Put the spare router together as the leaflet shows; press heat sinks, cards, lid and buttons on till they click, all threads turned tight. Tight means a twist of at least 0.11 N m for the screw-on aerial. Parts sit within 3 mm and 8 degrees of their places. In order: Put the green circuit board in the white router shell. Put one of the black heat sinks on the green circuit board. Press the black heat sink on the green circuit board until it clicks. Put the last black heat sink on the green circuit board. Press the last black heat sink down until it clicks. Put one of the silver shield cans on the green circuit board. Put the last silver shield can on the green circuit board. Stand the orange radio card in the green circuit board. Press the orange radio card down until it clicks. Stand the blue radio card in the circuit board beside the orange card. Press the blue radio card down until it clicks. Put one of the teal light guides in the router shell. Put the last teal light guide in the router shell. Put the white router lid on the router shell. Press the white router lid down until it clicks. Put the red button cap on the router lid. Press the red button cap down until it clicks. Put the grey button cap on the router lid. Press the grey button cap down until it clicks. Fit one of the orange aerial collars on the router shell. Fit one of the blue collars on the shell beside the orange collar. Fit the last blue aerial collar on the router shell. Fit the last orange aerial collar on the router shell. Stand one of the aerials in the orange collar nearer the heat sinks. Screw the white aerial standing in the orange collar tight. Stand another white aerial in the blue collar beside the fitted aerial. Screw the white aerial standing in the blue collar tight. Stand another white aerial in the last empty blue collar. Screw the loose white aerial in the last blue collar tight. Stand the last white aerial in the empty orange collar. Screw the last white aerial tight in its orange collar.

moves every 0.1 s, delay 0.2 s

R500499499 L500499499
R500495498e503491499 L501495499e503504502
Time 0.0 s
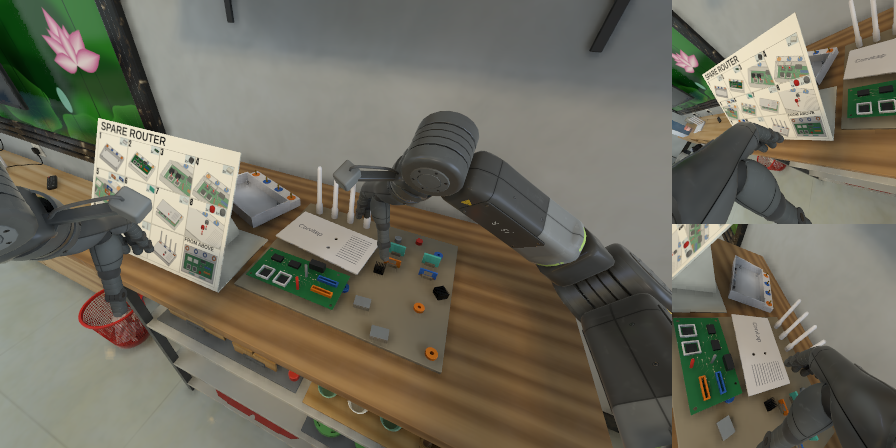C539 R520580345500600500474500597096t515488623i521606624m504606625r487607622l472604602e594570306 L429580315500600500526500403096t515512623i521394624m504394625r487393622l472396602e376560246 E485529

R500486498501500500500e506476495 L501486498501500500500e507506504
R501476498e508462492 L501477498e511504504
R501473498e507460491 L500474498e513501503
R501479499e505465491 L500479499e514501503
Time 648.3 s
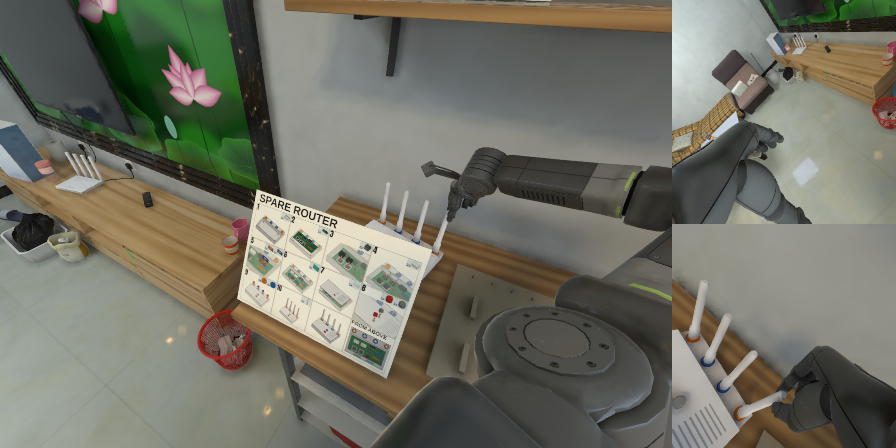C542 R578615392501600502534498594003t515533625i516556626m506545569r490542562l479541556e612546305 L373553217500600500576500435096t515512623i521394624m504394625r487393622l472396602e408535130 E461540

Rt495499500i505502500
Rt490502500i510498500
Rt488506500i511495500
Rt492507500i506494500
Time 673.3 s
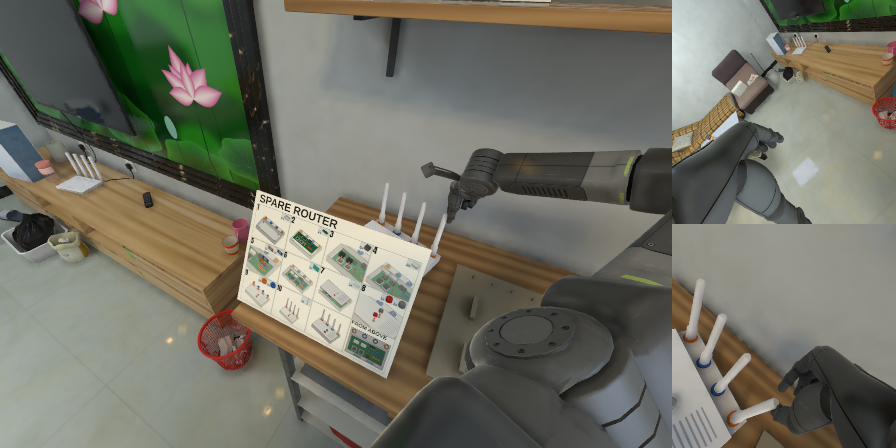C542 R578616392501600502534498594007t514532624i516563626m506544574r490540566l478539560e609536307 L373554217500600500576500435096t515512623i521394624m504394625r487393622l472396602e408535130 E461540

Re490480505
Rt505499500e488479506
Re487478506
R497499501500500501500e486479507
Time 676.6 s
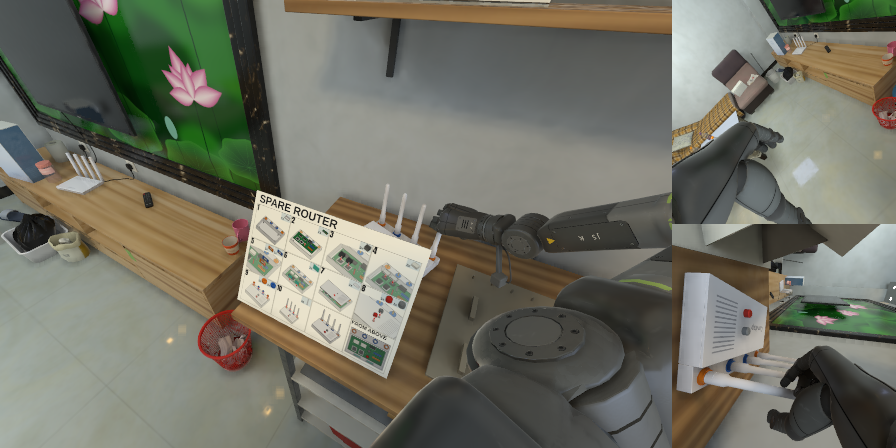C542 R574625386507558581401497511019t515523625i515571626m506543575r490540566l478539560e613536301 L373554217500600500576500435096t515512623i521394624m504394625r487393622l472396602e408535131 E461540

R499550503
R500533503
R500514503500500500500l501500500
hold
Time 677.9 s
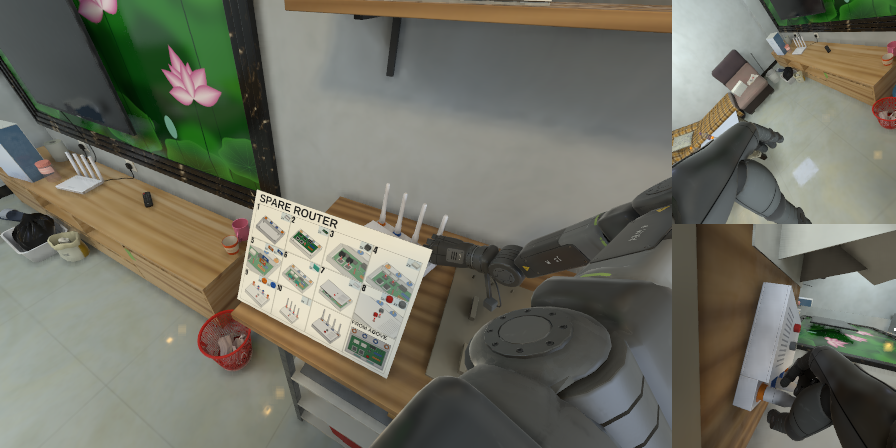C542 R573644386504556583400500505020t515523625i515571626m506544575r490540566l479539560e608548312 L373554217500600500576500435096t515512623i521394624m504394625r487393622l472396602e408535130 E461540

Rt500506500i500493500
Rt500506500
Rt500506500i501493500
Rt500505500i501493500
Rt500506500i501493500
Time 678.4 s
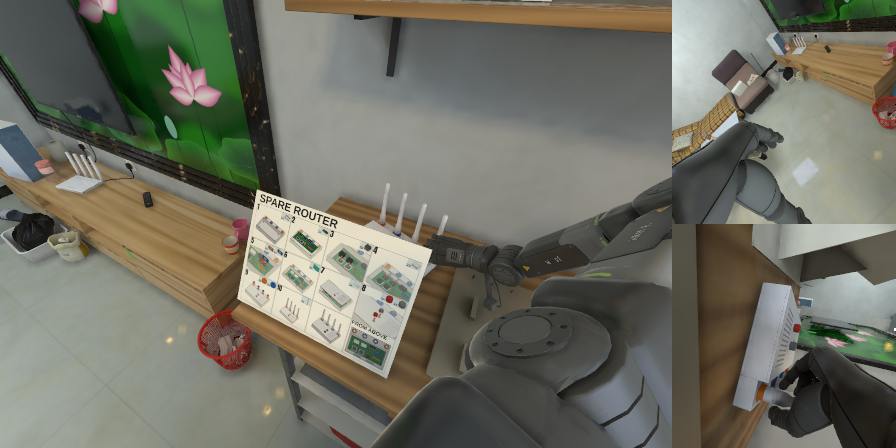C542 R573644386504556583400500505011t515529625i515565626m506544574r490540566l479539560e609548312 L373554217500600500576500435096t515512623i521394624m504394625r487393622l472396602e408535130 E461540

Rt500500499
Rt501513496i502488496m500500498r500500499l500500499
Rt502525491i504477490m500500497r500500497l500500497
Rt503533485i505470484m500500497
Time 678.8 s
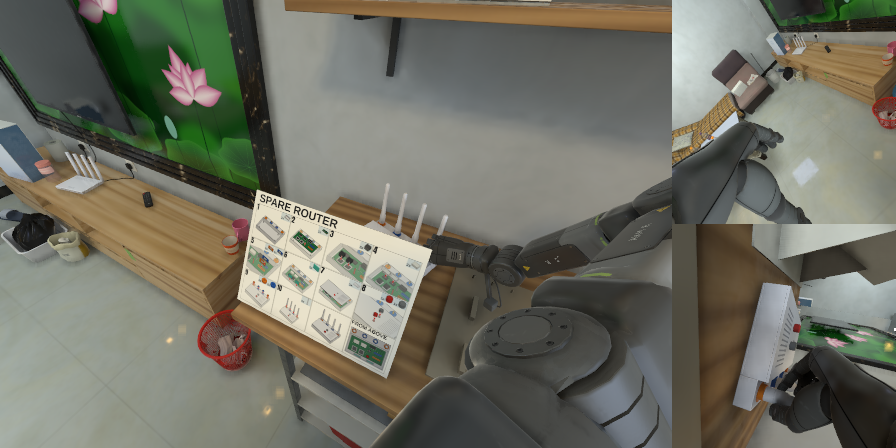C542 R573644386504556583400500505006t515531625i516560626m506544574r490540566l479539559e609548312 L373554217500600500576500435096t515512623i521394624m504394625r487393622l472396602e408535130 E461540

Rt503532486m500500497r500500497l501500497
R499500499t503533486i502470485m501500497r500500497l501501497
Rt504532486m501500497r500500497
Rm500500497r500500497l500500498
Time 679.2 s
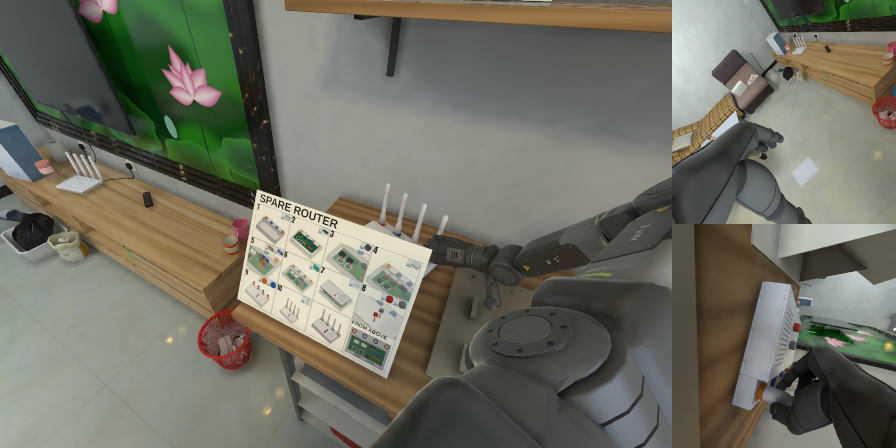C542 R573645386504556583400499505004t515532624i517559626m506544570r490540562l479539556e608548312 L373554217500600500576500435096t515512623i521394624m504394625r487393622l472396602e408535130 E461540

Rm500500497r500500497l500500498
hold
R498499500500505500500m500500497r500501497l500501498
R497499501500512500500
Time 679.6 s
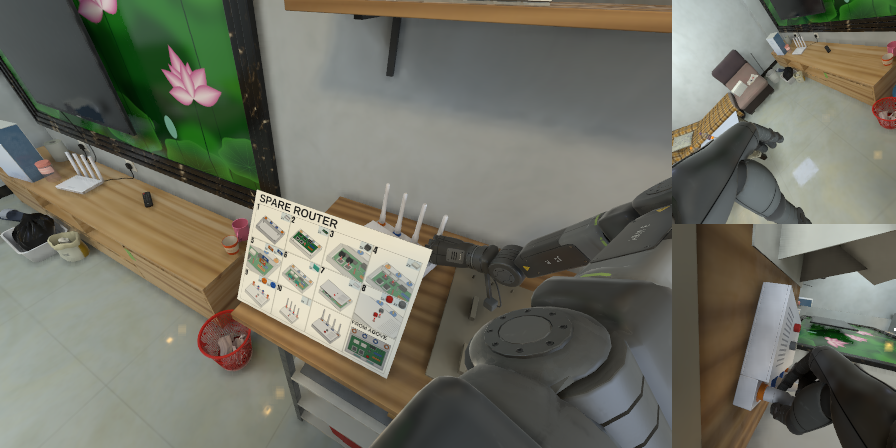C542 R573645386504556583400500505004t515533624i516559626m507544567r490540559l479540553e608548312 L373553217500600500576500435096t515512623i521394624m504394625r487393622l472396602e408535130 E461540

R495499501500518500500
R495500501500520500500m500501498r499501499l500501499
R495500501500521500500
R495500502500521499500
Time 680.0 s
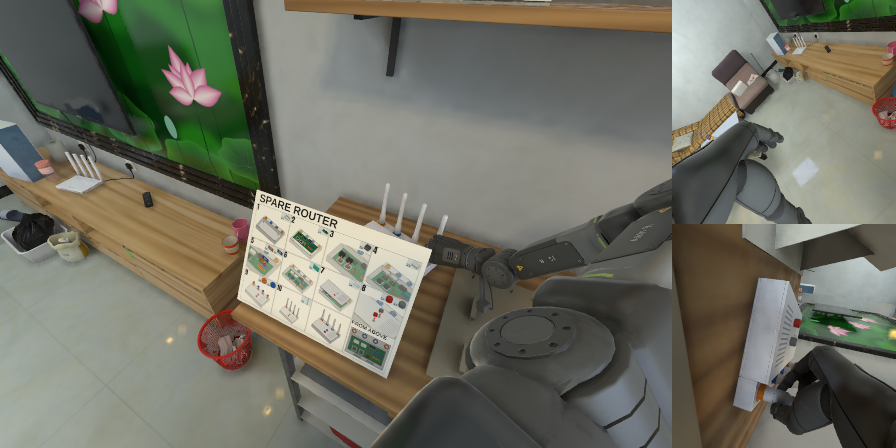C542 R572645386521556580403499525005t515532624i516559626m506545564r490541557l479541551e609548311 L373553217500600500576500435096t515512623i521394624m504394625r487393622l472396602e408535130 E461540

R495501502500520499500r500502499
R495500502500521500500
R496500502500521500500
R496500503500521500500
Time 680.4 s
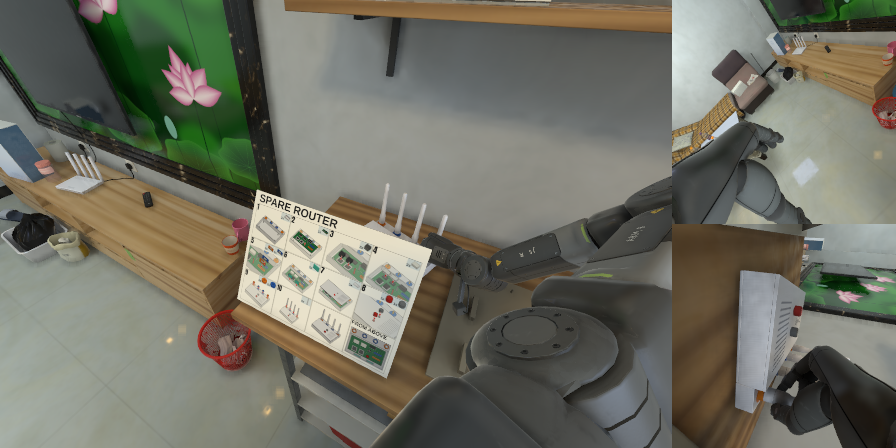C542 R572645387542556571414499551005t514532625i516559625m507545563r490543556l478541551e607551314 L373554217500600500576500435096t515512623i521394624m504394625r487393622l472396602e408535130 E461540

R496500502500517499500
Rt507533486i505471486
hold
R498500500
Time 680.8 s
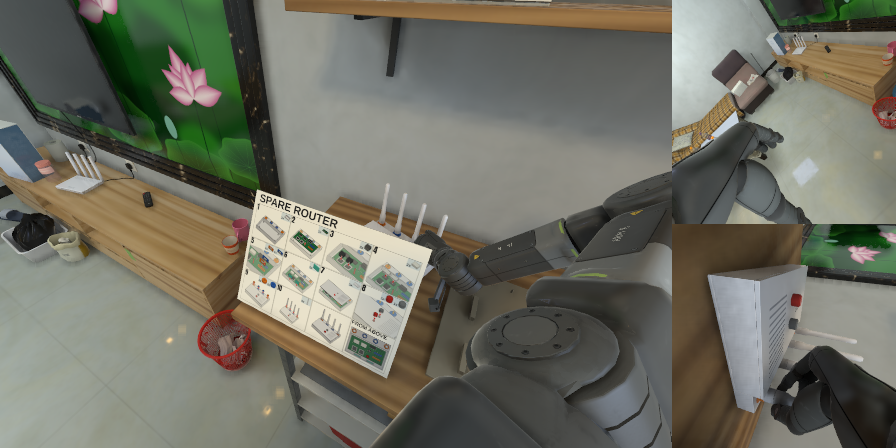C542 R572645386557556561427500568005t514532625i516558625m507545563r490543556l478541551e605555317 L373554217500600500576500435096t515512623i521394624m504394625r487393622l472396602e408535130 E461540

hold
Rt506526490i504478490
Rt502509498i501492498
Rt500499500i500501500
hold
Rt501499500i500502500
Rt501499500i500502500
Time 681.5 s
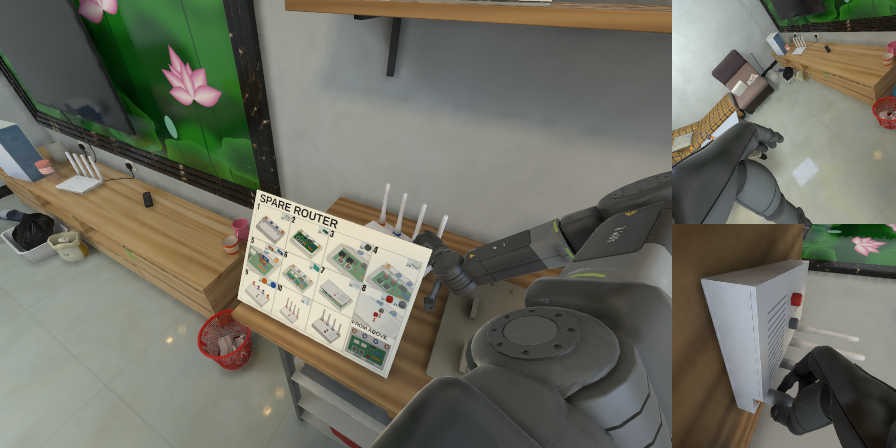C542 R572645386557556561427500568009t513528625i516560626m507545563r490543556l478541551e605555317 L373554217500600500576500435096t515512623i521394624m504394625r487393622l472396602e408535130 E461540

Rt501496499i500506500m500500502r500499501l500499501
Rt502493499i500509500m500501504r500499502l501497503
Rt501495499i499507500m500499505r500498506l500498505
Rt501498500m500498507r500499504
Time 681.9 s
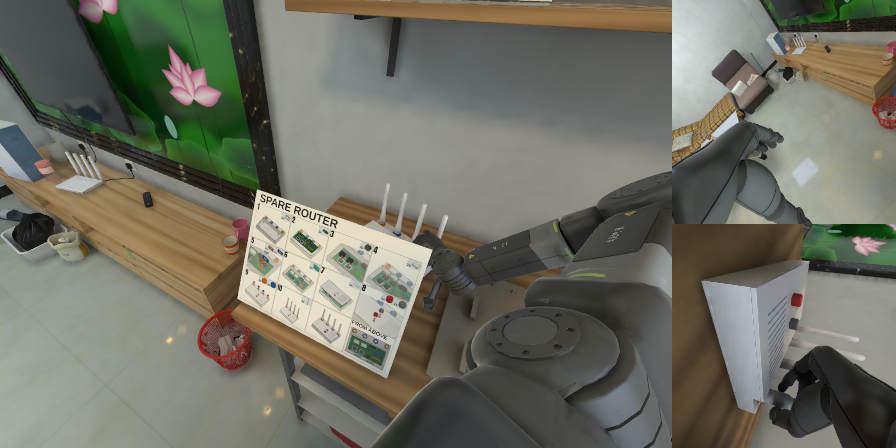C542 R572645386557556561427500568018t514524624i516567626m507546566r490542557l479539553e605555317 L373554217500600500576500435096t515512623i521394624m504394625r487393622l472396602e408535130 E461540

Rt500501500m500497505r500497504l500500502
Rm500499505r500499505l500501503
Rm500500502
Rm500501502
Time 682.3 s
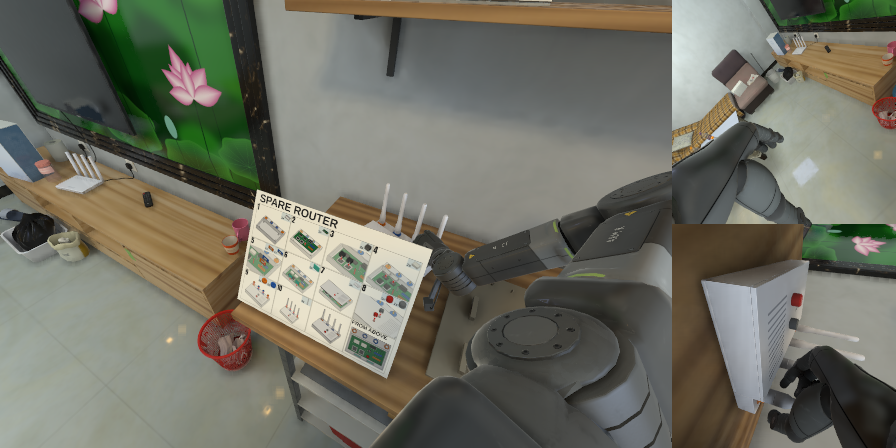C542 R572645386557556561427500568018t515523624i515570626m507543572r490540564l478539557e605555317 L373554217500600500576500435096t515512623i521394624m504394625r487393622l472396602e408535130 E461540

Rl501500501
Rr500500501
R500499500500496500500
R501499499500489500500l500499501
R502499498500480500500
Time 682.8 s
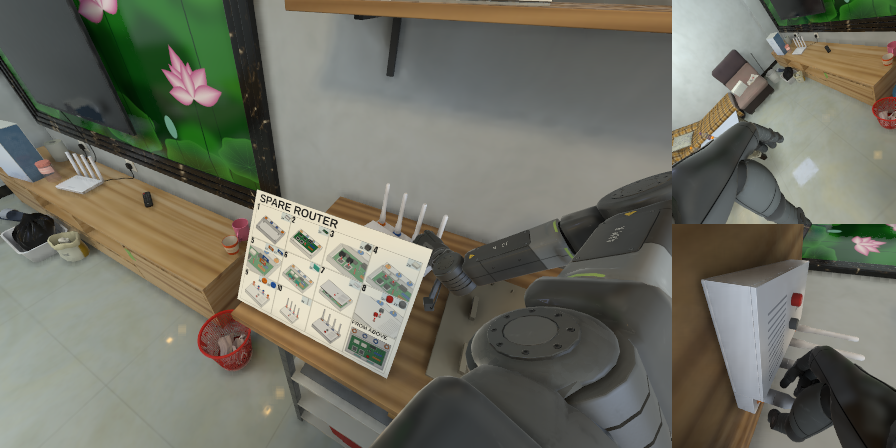C542 R572645386556556561427500568018t515524624i515570626m507543574r490540566l479540559e605554317 L373554217500600500576500435096t515512623i521394624m504394625r487393622l472396602e408535130 E461540

R502498497500473500500
R504498497500470500500
R504499497500471500500
R504500499499472500500
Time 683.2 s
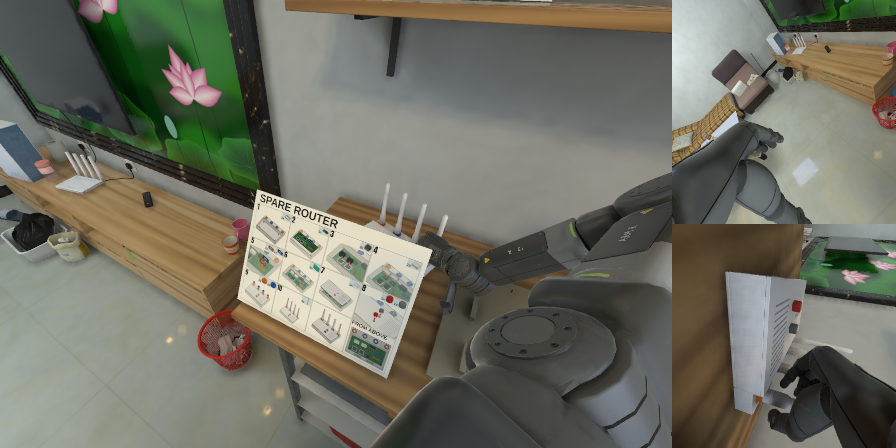C542 R572644386537555575411500545018t515524624i515570626m507544574r490540566l478539559e608549313 L373554217500600500576500435096t515512623i521394624m504394625r487393622l472396602e409535130 E461540

R503500500500472500500
R504500500500471500500e494496508
R502500499499472500500e492500512
R501501499498476500500
